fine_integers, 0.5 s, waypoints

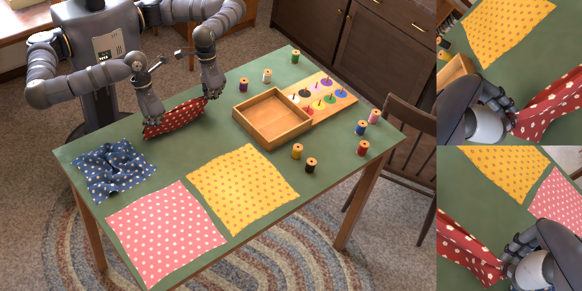R 523 -45 114, -26 -2 -97, 96 7 -26, 0, tips 15 44 122, 21 57 125, 4 53 124, -12 50 122, -27 52 110. L 522 173 113, -26 1 -97, -96 4 26, 0, tips 15 -46 122, 21 -58 125, 4 -54 124, -12 -51 122, -27 -53 110. Base. Camera 1565 -580 1310, -52 41 -75, 58 81 4
52332,-4473,11388,-20081,-21610,2796,0,1513,4435,12214,2104,5678,12537,427,5343,12388,-1242,5007,12167,-2742,5189,10962,52152,17337,11329,20390,-21285,-2856,0,1525,-4641,12175,2108,-5790,12539,358,-5400,12412,-1248,-5081,12178,-2725,-5281,10964,0,0,0

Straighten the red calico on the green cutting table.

61802,-4235,5230,-19622,-21104,3675,0,1895,6803,10998,1977,3939,11803,477,4734,12082,-1243,5001,12168,-2734,5185,10963,61582,17484,5283,19886,-20825,-3664,0,1882,-6810,11044,1976,-4137,11816,468,-4842,12175,-1248,-5142,12177,-2718,-5277,10965,-1,0,0
